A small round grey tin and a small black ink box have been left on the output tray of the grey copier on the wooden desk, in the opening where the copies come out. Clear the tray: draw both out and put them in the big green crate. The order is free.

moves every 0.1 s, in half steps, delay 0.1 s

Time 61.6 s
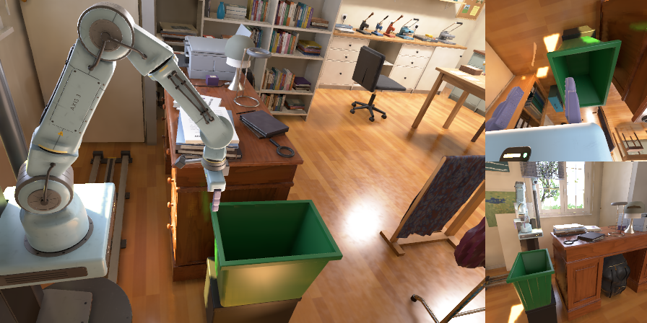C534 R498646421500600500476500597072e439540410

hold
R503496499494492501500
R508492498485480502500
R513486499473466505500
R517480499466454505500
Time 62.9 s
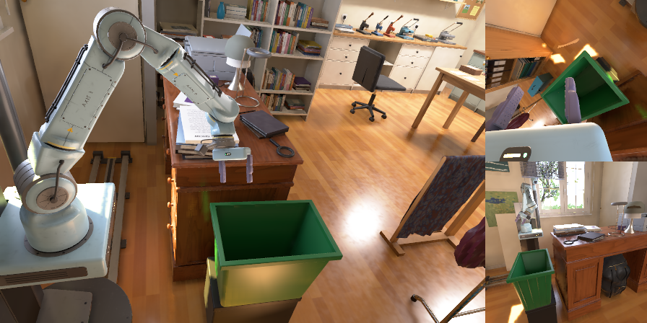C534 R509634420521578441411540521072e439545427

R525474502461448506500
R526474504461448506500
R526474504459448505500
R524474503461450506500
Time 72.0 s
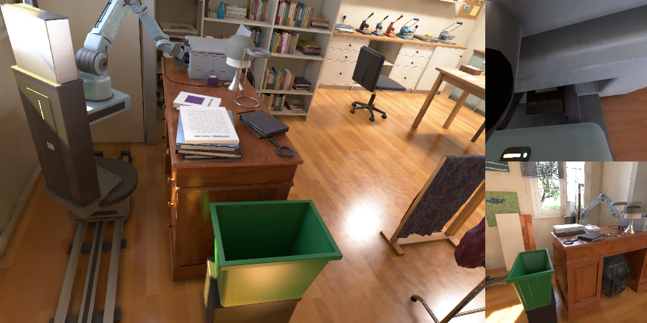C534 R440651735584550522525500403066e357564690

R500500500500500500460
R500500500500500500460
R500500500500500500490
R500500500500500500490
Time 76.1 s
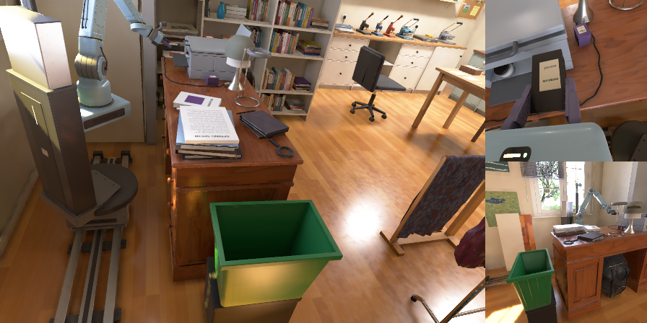C534 R417625698585550514516500401048e346541642

B468465469
B466461466
B465458464
B464454463
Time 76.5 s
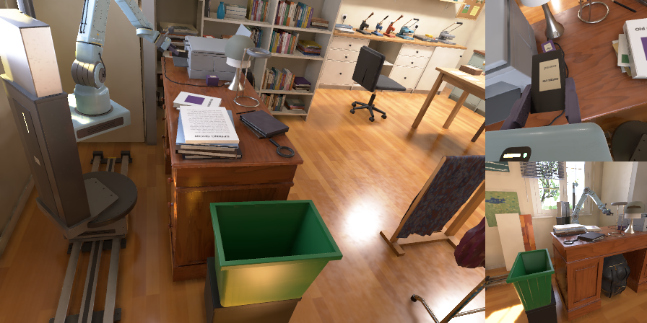C534 R433625668586550505506500400048e357541619

B463450461
B463446459
B463443458
B464441457
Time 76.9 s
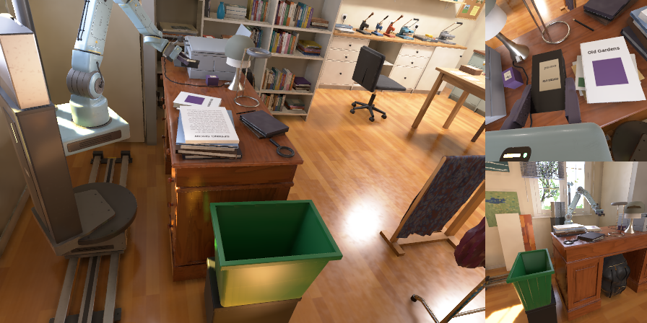C534 R453625628586550494494500400048e371541589

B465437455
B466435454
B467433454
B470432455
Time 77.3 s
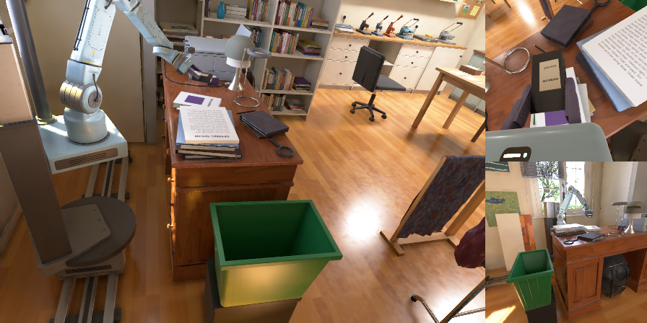C534 R472625582585550483480500402048e386541555

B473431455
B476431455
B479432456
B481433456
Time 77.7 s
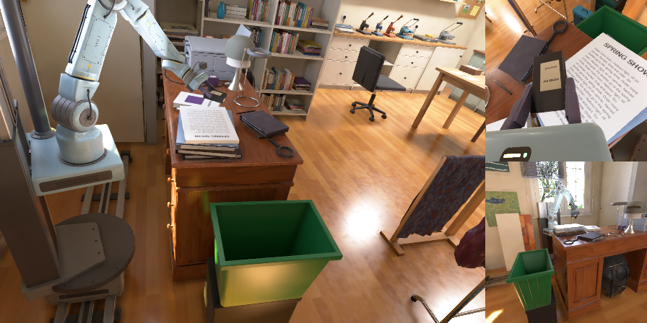C534 R490625534582550471467500406040e400541519

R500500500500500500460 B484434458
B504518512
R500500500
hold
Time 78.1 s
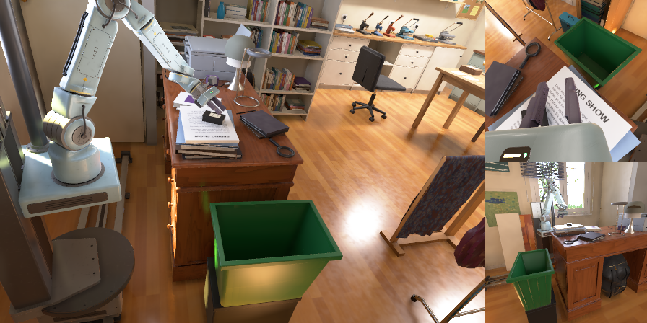C534 R496624515581551470465501407022e407541501

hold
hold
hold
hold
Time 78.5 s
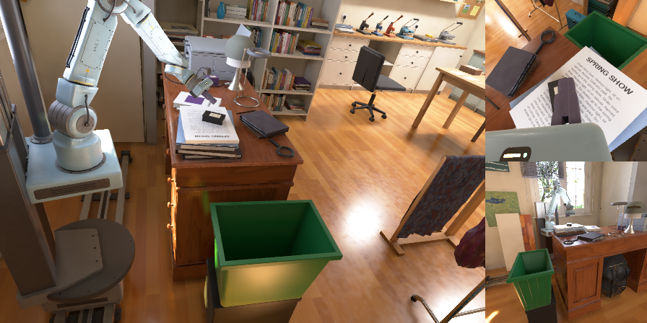C534 R491625531581550470466500406000e401541516

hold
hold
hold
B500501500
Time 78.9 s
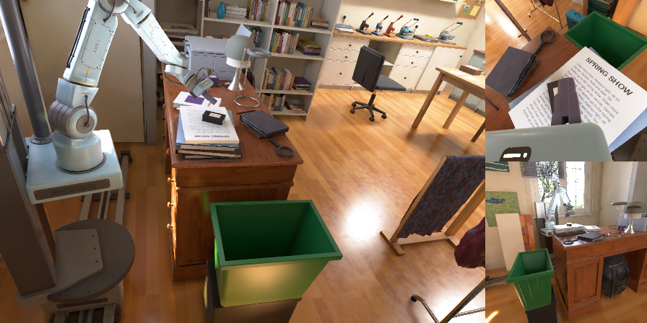C534 R491625529581550470465500406000e402541515

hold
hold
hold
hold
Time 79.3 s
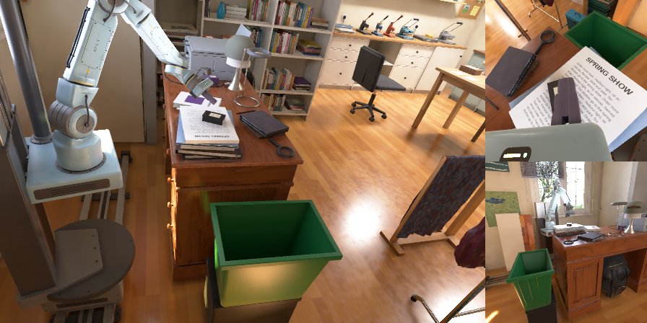C534 R491625530581550470465500406000e402541516

R492508503504496516540
R482516504510494533540
R479518504513492541540e509484452
R477520508513492544540e517488446
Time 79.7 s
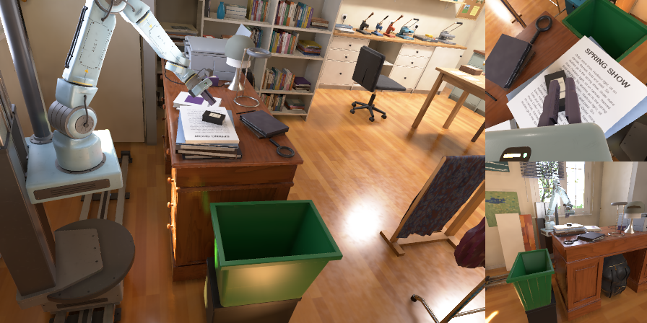C534 R488627531571567477470499405023e402539510

R476518507514492542540e518492453
R477514506513492538534
R483510506511494531500
R490508504506496520500
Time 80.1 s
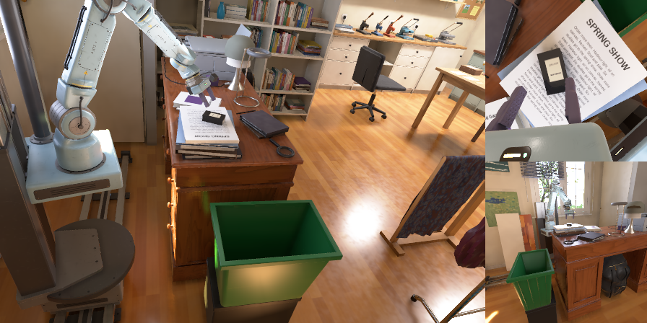C534 R483631532551585487475500403071e406538502

hold
hold
hold
R506516494501498499500
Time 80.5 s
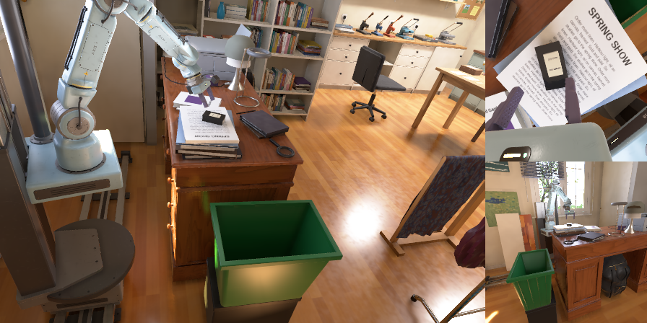C534 R483631533548587488476500403071e406538501

R513532490501494499500
R518540490500494500500
R520540494
R521542496
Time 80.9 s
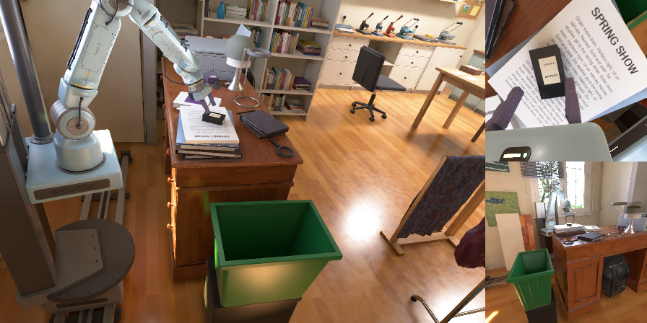C534 R486639531549587490479500402071e411540504

R523540494
R518534496
R516528496
R510516499
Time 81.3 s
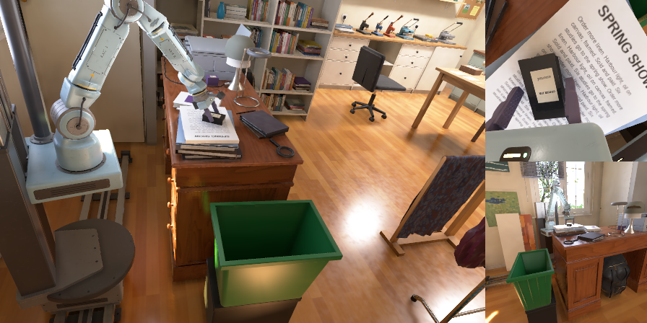C534 R491646530549587490479500402071e417544508

hold
hold
R500500500500500500460
R500500500500500500460
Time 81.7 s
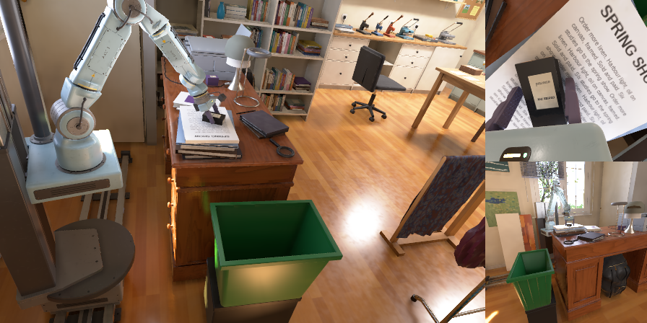C534 R491647530549587490479500402068e417544508

R500500500500500500460
R500500500500500500460
R500500500500500500490
R500500500500500500490
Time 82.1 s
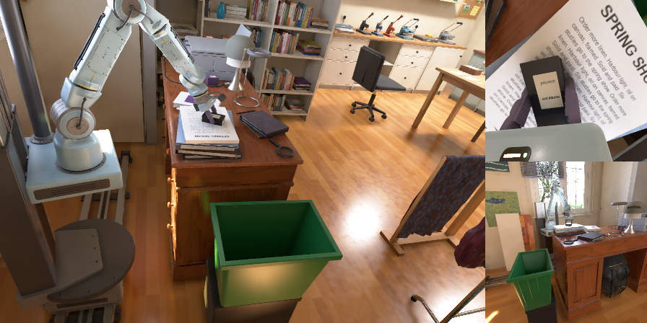C534 R491647530549587490479500402048e417544508

R500500500500500500490
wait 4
R493476501
R486450503
R483432503
R482428504
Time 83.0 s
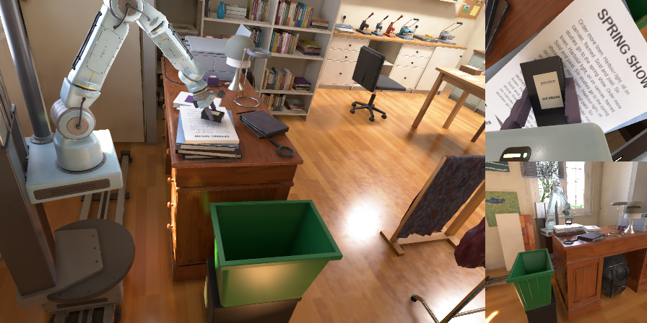C534 R490642530549586490479500402048e414542505

R483448506
R486472508
R493492507
hold
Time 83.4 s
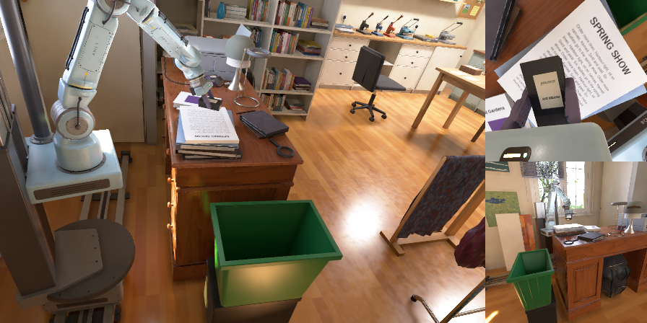C534 R486630532549587490479500402048e408538500

hold
hold
B499497498
B498489493
